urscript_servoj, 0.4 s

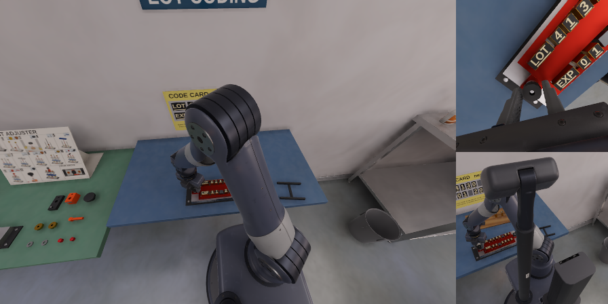R joints -42 37 101 0 41 74, 355 267 59, 0 0 -100, -53 -85 0, 35. Torso joints 542. Base. Head -6 50. Camera 17 146 713, 63 -7 -77, -11 -99 0
servoj([-0.7354, 0.6510, 1.7672, -0.0037, 0.7241, 1.2997])
rq_move(174)
set_torso([0.542])
set_base([0.000, 0.000, 0.0000])
set_head([-0.1088, 0.8795])

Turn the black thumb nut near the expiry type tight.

servoj([-0.7361, 0.6515, 1.7677, -0.0051, 0.7211, 0.3810])
set_base([0.000, 0.000, -0.0002])
